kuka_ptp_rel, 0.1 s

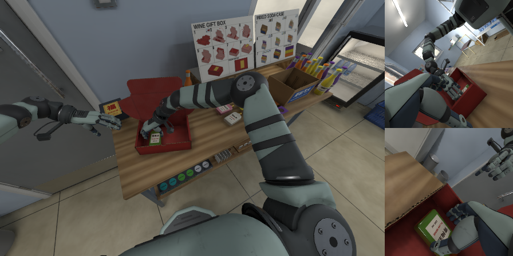R joints 112 9 52 83 17 -24 -80, 521 60 848, 1 0 -100, 15 99 0, 58, tips 12 2 104, 17 74 105, 3 73 105, -11 73 102. L joints 122 45 40 75 5 -75 -108, 517 216 955, -5 -34 -94, 16 92 -35, 81, tips 13 11 103, 18 -89 104, 3 -90 105, -10 -90 102. Torso joints 640. Base. Camera 128 -20 1366, 59 -17 -79, -28 -96 0

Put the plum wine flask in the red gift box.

R: PTP_REL {A1 2.42, A2 1.89, A3 0.58, A4 1.84, A5 1.08, A6 -0.82, A7 0.90}
R: GRIP(73.6)
R: SET_thumb({thumb_x 0.0, thumb_y -1.4, thumb_z 0.0})
R: SET_index({index_x 0.0, index_y 2.9, index_z 0.1})
R: SET_middle({middle_x 0.0, middle_y 2.8, middle_z 0.0})
R: SET_ring({ring_x 0.0, ring_y 2.9, ring_z 0.0})
L: PTP_REL {A1 -0.02, A2 -0.04, A3 0.04, A4 -0.07, A5 0.01, A6 -0.04, A7 0.03}
